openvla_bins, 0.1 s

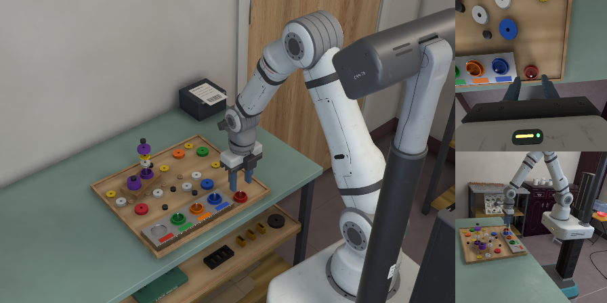R 36 86 1633, -1 78 63, 77 -40 50, 44. Base. Camera 1161, 0 -78 -63

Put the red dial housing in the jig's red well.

128 133 133 128 128 128 101 128 128 128
